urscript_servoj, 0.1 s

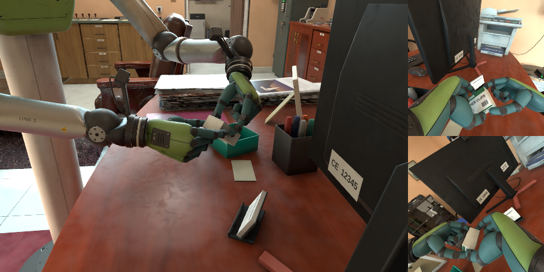R joints 36 13 -58 65 37 2 84, 648 89 136, 18 97 -18, 98 -19 0, 29, tips 16 15 124, 15 74 125, 6 45 63, -10 43 56, -22 42 51. L joints 34 20 -21 71 66 -57 6, 652 122 131, -11 -65 -75, -98 19 -2, 27, tips 15 -18 124, 14 -76 125, 6 -44 65, -9 -41 58, -21 -40 52. Camera 992 -352 380, -58 69 -42, 77 64 0
servoj([0.6295, 0.2284, -1.0078, 1.1430, 0.6384, 0.0392, 1.4738]) # right
rq_move(177) # right
set_thumb([0.016, 0.015, 0.124]) # right
set_index([0.015, 0.074, 0.125]) # right
set_middle([0.006, 0.045, 0.063]) # right
set_ring([-0.010, 0.043, 0.056]) # right
set_little([-0.022, 0.042, 0.051]) # right
servoj([0.5881, 0.3510, -0.3681, 1.2332, 1.1540, -1.0018, 0.1032]) # left
rq_move(183) # left
set_thumb([0.015, -0.018, 0.124]) # left
set_index([0.014, -0.076, 0.125]) # left
set_middle([0.006, -0.044, 0.065]) # left
set_ring([-0.009, -0.041, 0.058]) # left
set_little([-0.021, -0.040, 0.052]) # left

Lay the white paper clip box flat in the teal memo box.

servoj([0.6268, 0.2276, -1.0030, 1.1440, 0.6367, 0.0374, 1.4716]) # right
rq_move(174) # right
set_index([0.016, 0.075, 0.125]) # right
set_ring([-0.011, 0.043, 0.056]) # right
set_little([-0.022, 0.042, 0.050]) # right
servoj([0.5872, 0.3518, -0.3679, 1.2348, 1.1532, -1.0009, 0.1049]) # left
rq_move(223) # left
set_thumb([0.017, -0.041, 0.119]) # left
set_index([0.017, -0.053, 0.119]) # left
set_middle([0.006, -0.045, 0.063]) # left
set_ring([-0.010, -0.042, 0.057]) # left
set_little([-0.021, -0.041, 0.052]) # left
